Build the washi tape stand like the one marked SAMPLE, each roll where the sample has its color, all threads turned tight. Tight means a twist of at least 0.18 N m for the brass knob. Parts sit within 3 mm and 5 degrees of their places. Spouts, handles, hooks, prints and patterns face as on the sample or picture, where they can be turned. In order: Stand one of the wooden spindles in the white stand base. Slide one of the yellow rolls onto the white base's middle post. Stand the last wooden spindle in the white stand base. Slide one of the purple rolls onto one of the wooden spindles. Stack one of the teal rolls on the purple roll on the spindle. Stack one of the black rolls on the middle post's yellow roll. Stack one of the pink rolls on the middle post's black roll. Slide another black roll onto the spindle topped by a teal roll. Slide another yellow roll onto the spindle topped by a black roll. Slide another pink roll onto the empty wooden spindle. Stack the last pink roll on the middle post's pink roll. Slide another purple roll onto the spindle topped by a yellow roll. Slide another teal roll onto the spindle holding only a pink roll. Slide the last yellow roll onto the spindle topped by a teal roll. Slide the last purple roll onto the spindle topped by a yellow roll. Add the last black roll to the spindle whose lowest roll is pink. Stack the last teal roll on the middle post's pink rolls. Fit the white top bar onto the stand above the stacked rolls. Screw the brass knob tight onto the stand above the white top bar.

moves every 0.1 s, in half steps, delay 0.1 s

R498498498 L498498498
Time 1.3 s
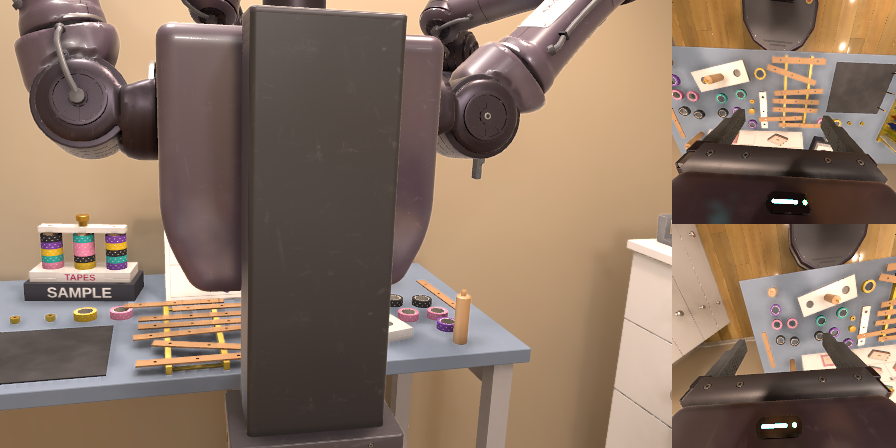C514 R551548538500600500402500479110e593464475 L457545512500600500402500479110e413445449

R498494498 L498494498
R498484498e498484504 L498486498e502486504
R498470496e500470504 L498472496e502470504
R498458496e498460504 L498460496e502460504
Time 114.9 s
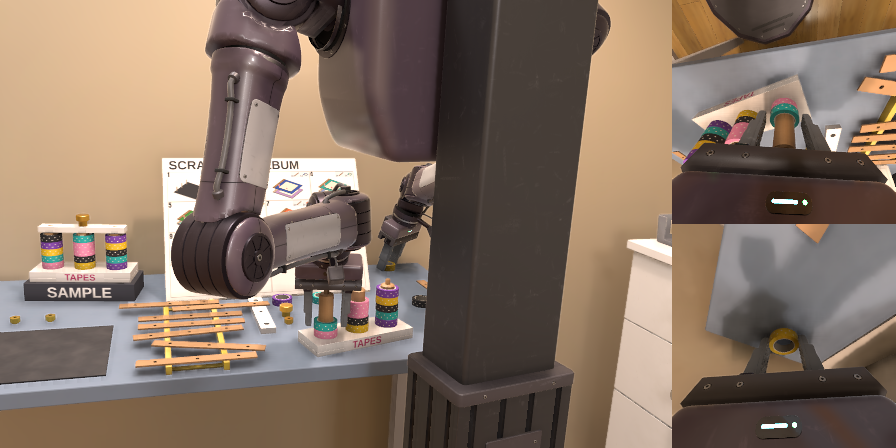C514 R536620635473594521438501421040e563540538 L500611517498597526400499496050e471553422

R501496498 Le462496504
R499484496 L499486498
R499470487 L501470498501500498500
R502460463496496499500 L498448508499502498500
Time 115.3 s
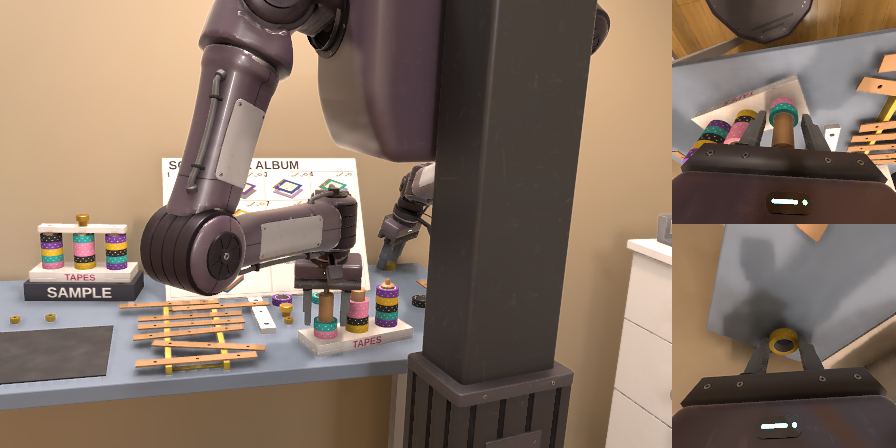C514 R536618635474594522438501421040e562541537 L500610517498597526400499496050e463552424

R504452435493492494500 L491430518496506499500
R502456411492492491500 L479444546494510500500
R502466399491492489500 L467476572489514501500
R501472394491490487500 L463504585487516501500
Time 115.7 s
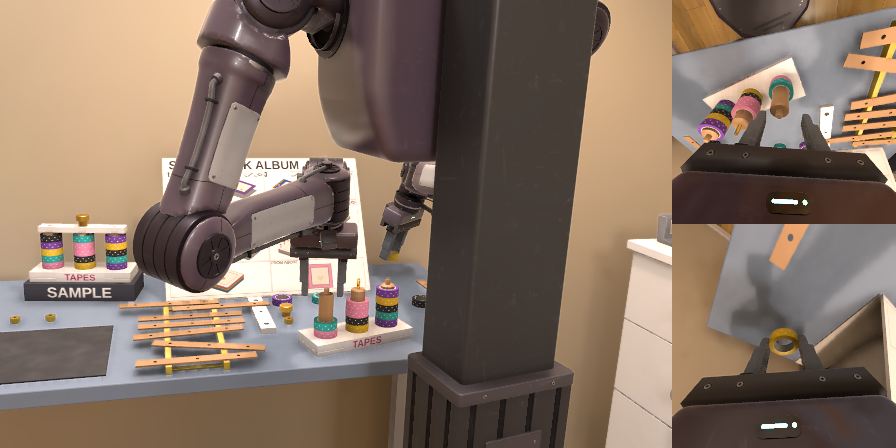C514 R536609623476596517442500419040e562549524 L497598523500597523400500500050e462554430

R501474394491490487500 L460522590487518501500
R499476394491490487500 L458530590487518502500
R495476393491488487500 L458530590489518503500
R489474393493486490500 L458530590489518503500
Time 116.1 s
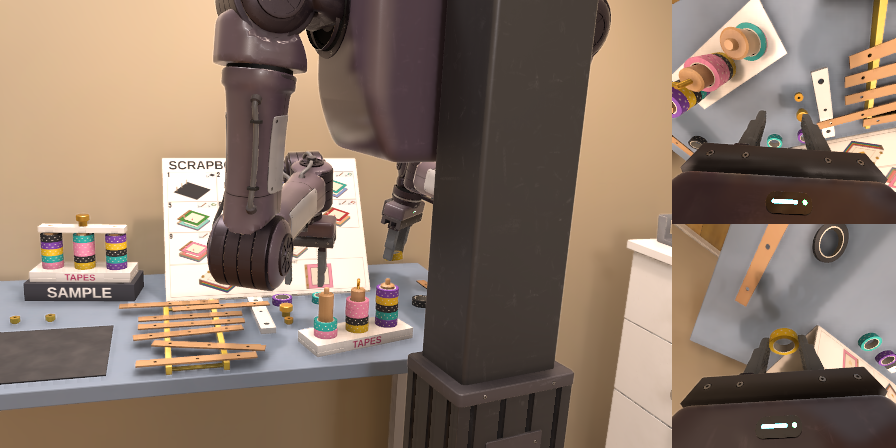C514 R536603600485598510448501415040e569556507 L488602542502599512401500514050e477558447

R485474394494486492500 L458530588489518503500
R480474396495486495500 L464524575491516504500
R475474397497484497500e543504458 L473516559493512504500
R469474398499482502500e541500460 L481510538497506503500
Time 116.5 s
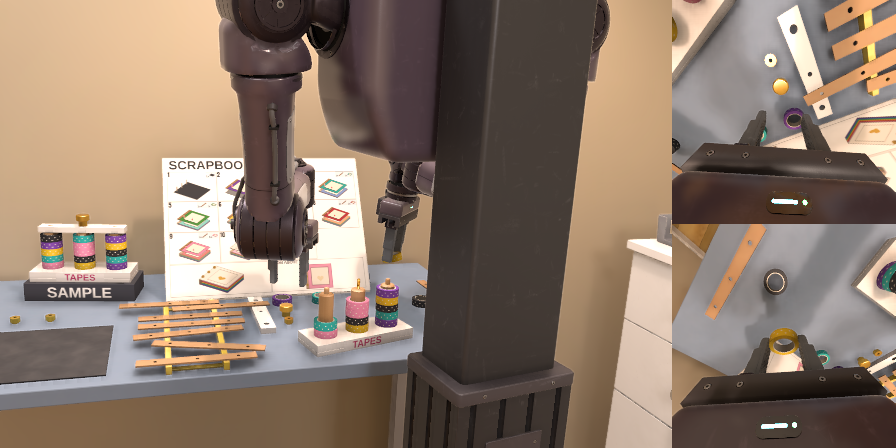C514 R533597577490599505457500410040e579558495 L480608561502600502404501527050e481555470

R464474400501482504500e535496458 L488504520499504502500
R459472403502480507500 L494502507
R454472406502478509500
R447474408501478511500
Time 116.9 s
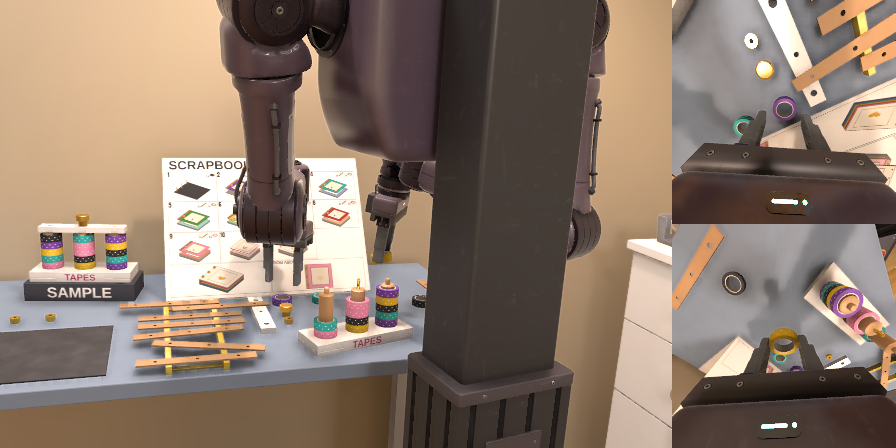C514 R525591555486599505470500405040e588557485 L477610567501600500405500531050e480552477

R444476411502478513500 L498498499
R442474413502478515500
R441474415501478517500
R441482415501478517500
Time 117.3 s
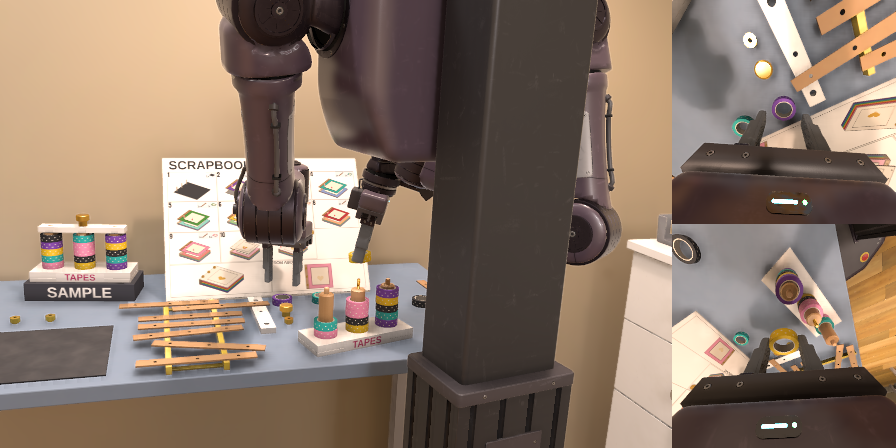C514 R513585535477597503487500401040e593556479 L477610567500600500405500531050e480552477

R443496417500478515500
R457514438499484510500
R475532464498492506500
R488530482499496502500
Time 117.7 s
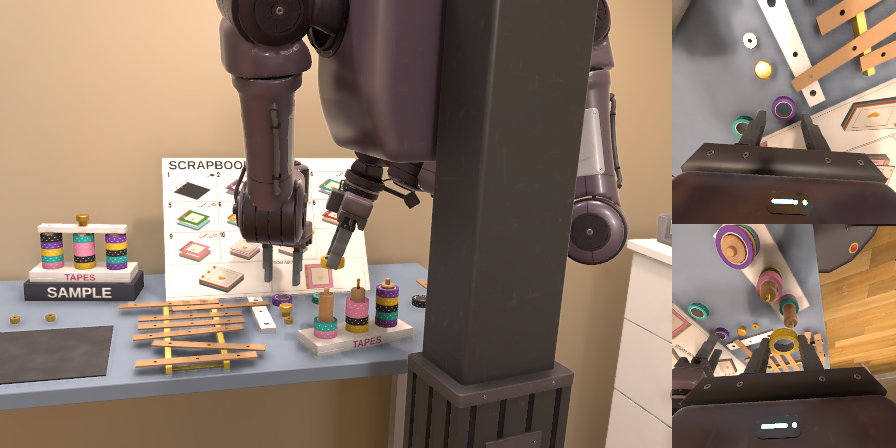C514 R501585519467594499502500400040e595555475 L477610567500600500405500531050e480552477

R496518493
R501508498
hold
hold
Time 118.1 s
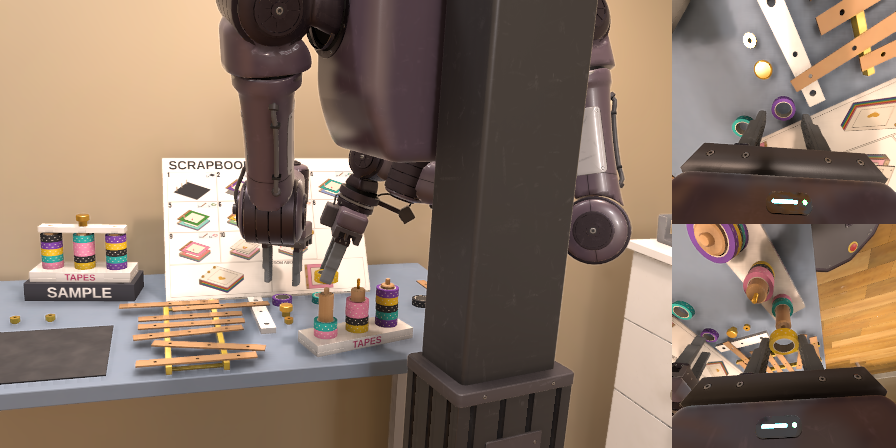C514 R499590517466594498504500400040e595554473 L477610567500600500405500531050e480552477

R501500498
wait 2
R502510499 L501506498
R503522497502500501500 L501514498
R503532497 L501518498
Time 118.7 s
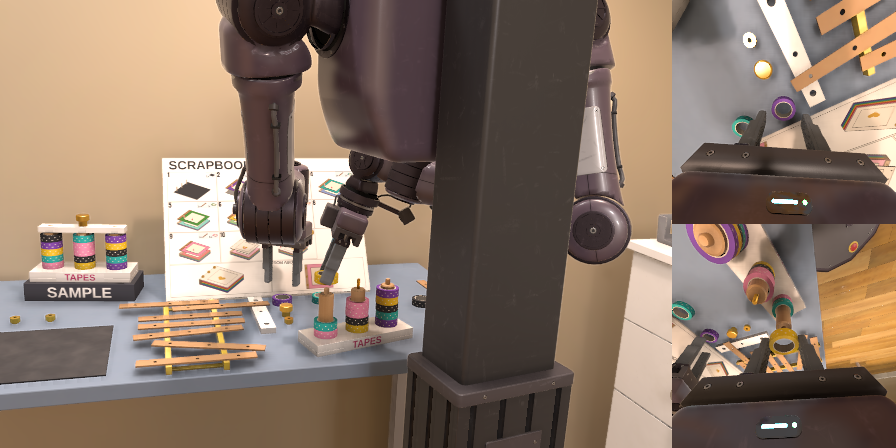C514 R499591517466594499504500400040e595554473 L477611567500600500405500531050e480552477

R502536499 L502520501
R501540498 L502524501
R501542498 L500526500e493500504
R501540498 L501520498
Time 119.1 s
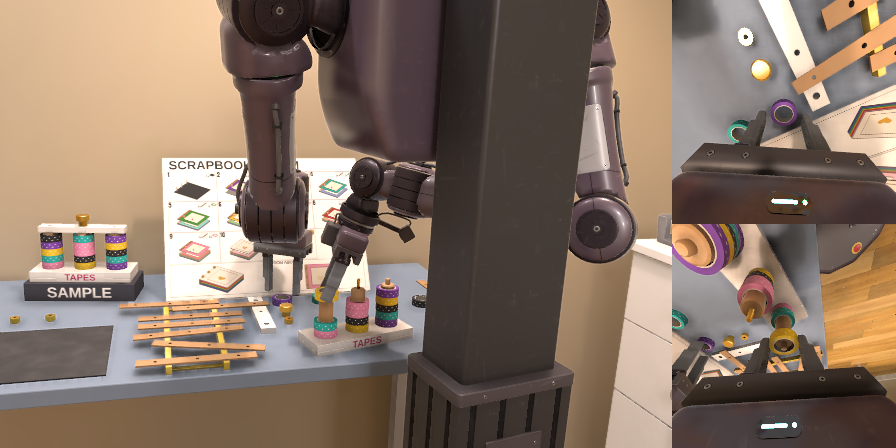C514 R500599516466594499504500400040e595553470 L477616568500600500405500531050e481552478

R499536498 L499514498500500500500
R501524498 L501510498
R501512498 L501508498
hold
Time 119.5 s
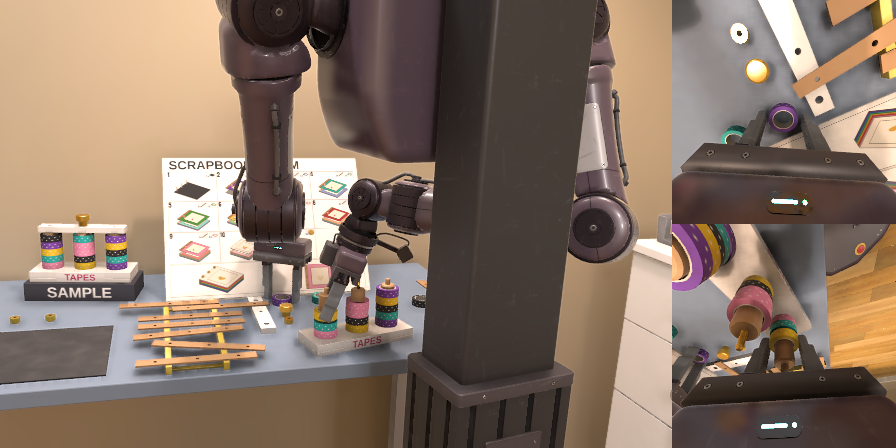C514 R499607517466594499504500400040e594553467 L477620568500600500405500531050e480552478

L501500498
R501498498500500500511 L501498498500500500487
hold
hold
hold
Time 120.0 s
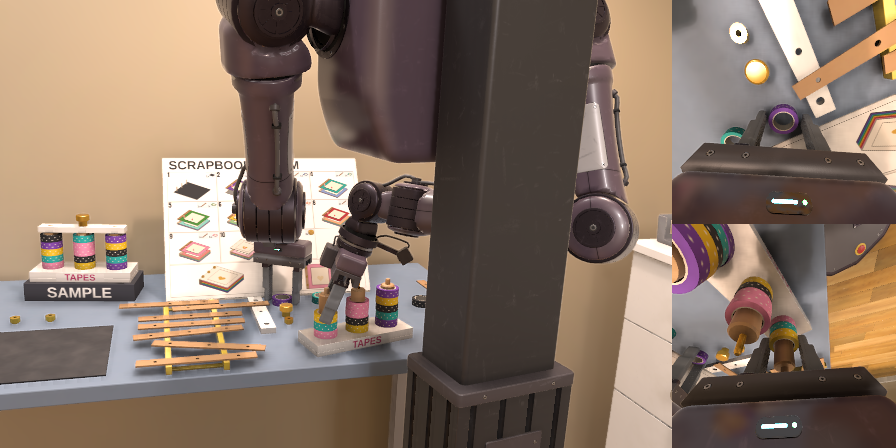C514 R500607516466594499504500400040e594553467 L477620568500600500405500531045e480552478

hold
hold
L501500498500500500497
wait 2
R500484500
R500464500 L501498498499500502500
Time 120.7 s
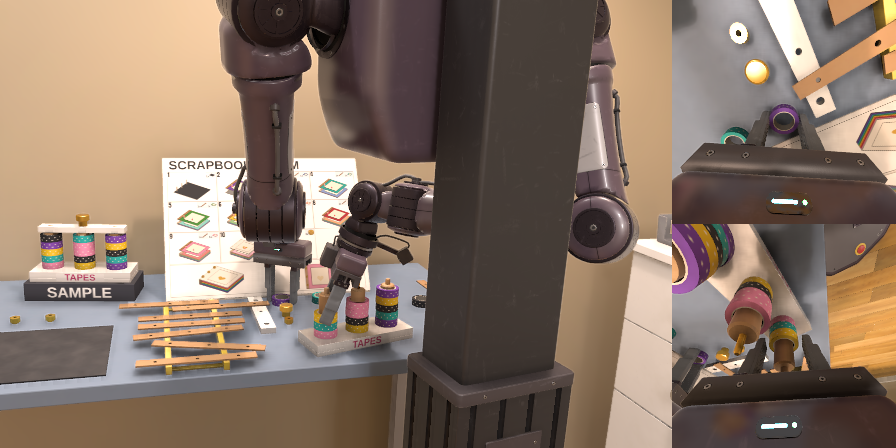C514 R500607516466594499504500400051e594553467 L477620568500600500405500531040e480552478

R501436498
R502414499
R510406507500506500500 L501488496
R519414520498514499500 L503474490502502501500
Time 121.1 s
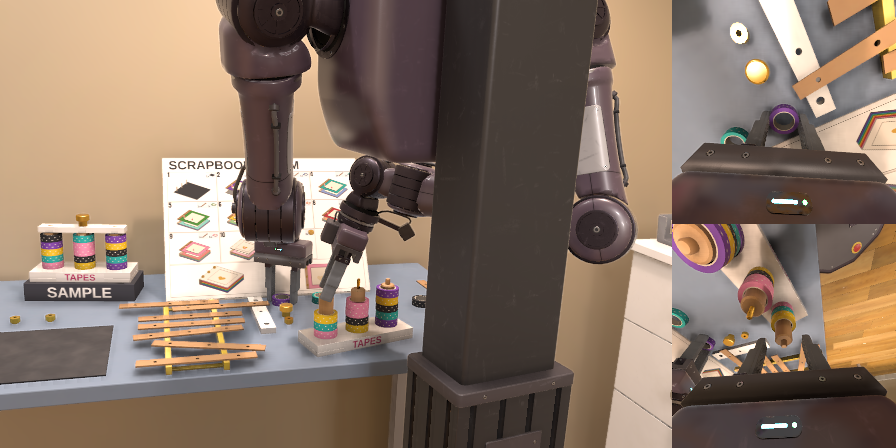C514 R500594517466594499503500400051e596554471 L477620568500600500405500531040e480552478

R536448541499530498500 L510462478500510500500
R552486558499544496503 L516456465500518500500
R564516568499550496500 L521454454500522500500
R567534571499552498500 L527454443500526500500
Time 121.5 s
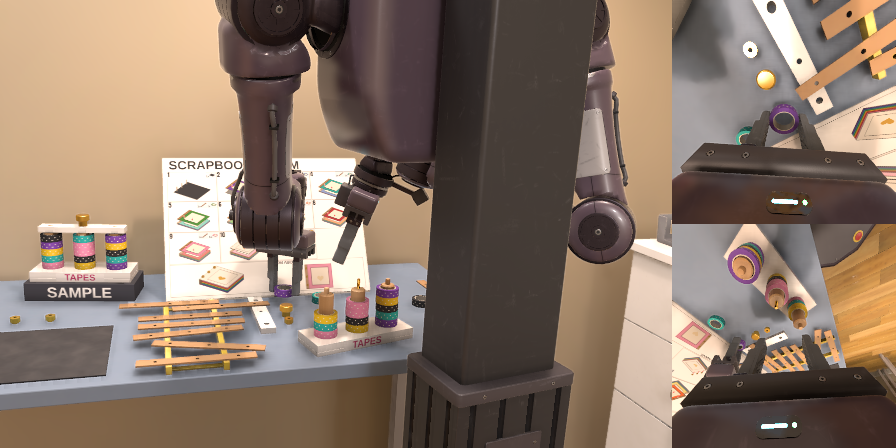C514 R507582526468594506482500402051e600555478 L479613563499600500407499538040e480554473

R567540573501552498500 L529456435500530500500
R566540575501552496500 L530460432498534499500
R566540575499554496500 L530462432498534499500
R566540575499554498500 L530464432498534499500
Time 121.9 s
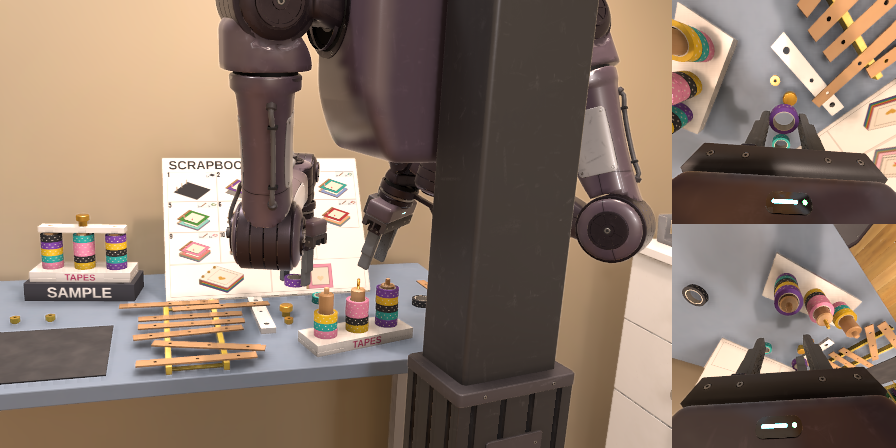C514 R522590542474595517445500417054e602553474 L485603550500600500418499558040e481557460

R564540574499552498500 L530464430498534499500e518504445
R567540573499552498503 L531464428500534500500e518500445
R567538573497554497500 L530464430500532500500
R563538570497552497500 L530468432498532499500
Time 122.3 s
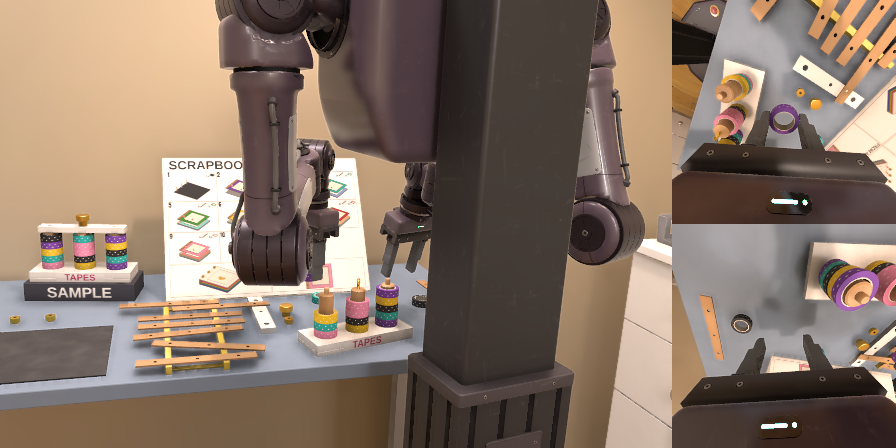C514 R537600559484596523416499446054e596554473 L492595535500600500436499577040e483558446

R550536558499540498500 L528476439498530499500
R538530542501528498500 L524484446500526500500
R521520523501518498500 L519494455500520500500
R509512507500508500500 L514502466498514499500
